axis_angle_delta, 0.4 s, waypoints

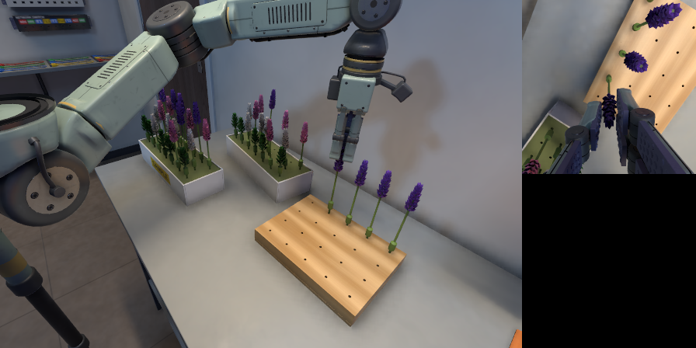R 715 -185 208, 0 0 -100, -86 -51 0, 14. Base. Camera 297 -447 461, 51 64 -56, 79 -61 2

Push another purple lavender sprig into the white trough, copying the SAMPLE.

position: 0.8 1.1 5.0; gripper: 1.1
